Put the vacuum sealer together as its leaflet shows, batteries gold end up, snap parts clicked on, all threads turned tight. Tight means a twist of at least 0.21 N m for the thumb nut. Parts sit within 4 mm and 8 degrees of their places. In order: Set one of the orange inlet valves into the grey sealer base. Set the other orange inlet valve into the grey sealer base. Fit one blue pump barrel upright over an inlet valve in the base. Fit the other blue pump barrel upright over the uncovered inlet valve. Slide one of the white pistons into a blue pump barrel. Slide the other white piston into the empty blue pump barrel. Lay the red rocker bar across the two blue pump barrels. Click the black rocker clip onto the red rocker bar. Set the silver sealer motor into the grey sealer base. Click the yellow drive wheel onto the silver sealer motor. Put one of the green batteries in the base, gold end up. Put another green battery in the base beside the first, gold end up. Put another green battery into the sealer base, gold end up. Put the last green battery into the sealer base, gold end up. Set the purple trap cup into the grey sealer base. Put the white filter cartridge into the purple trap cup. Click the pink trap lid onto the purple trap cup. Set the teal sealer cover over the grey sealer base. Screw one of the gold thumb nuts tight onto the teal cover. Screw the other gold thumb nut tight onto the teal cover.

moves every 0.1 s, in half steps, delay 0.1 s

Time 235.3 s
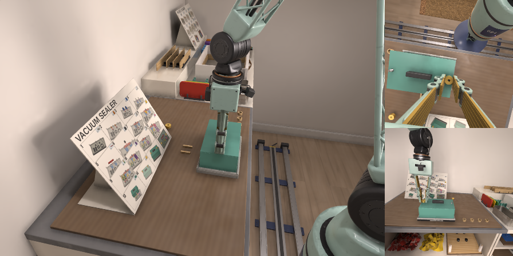C533 R527630425500600500481500402025e577450377

R500500500500534500500
hold
R500500500500502500500
hold
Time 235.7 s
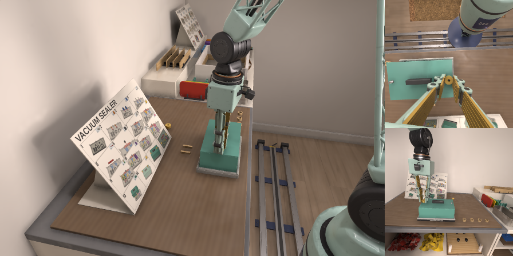C533 R527630425500600500462500407025e577450377

R500500500500500500511
hold
hold
hold
R500500500500494500500
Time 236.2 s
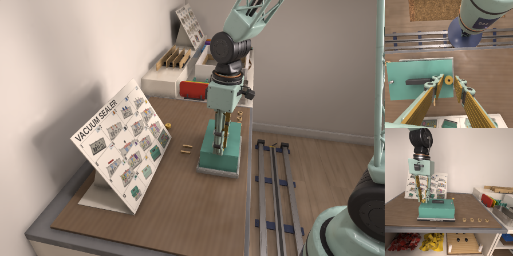C533 R527630425500600500462500407036e577450377

R500500500500466500500
R500500500500436500500
R500500500500420500500
R500500500500418500500
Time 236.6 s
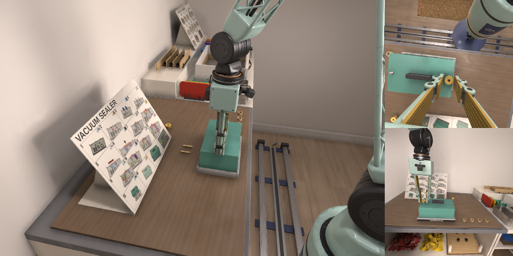C533 R527630425500600500485500401036e577450377

R500500500500418500500
R500500500500418500500
R500500500500418500500
R500500500500418500500
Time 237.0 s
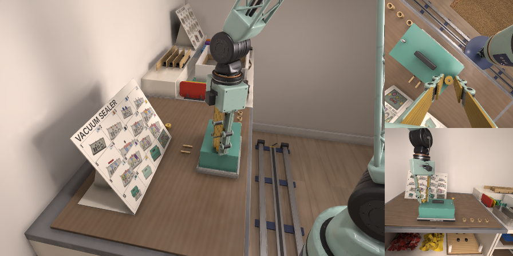C533 R527630425500600500550500413036e577450377

R500500500500416500500
R500500500500416500500
R500500500500418500500
R500500500500418500500
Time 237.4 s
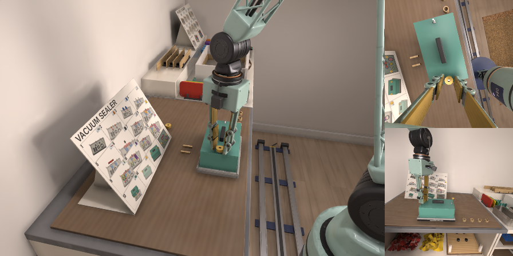C533 R527630425500600500591500458036e577450377

R500500500500418500500
R500500500498418499500
R500500500498418499500
R500500500500432500479
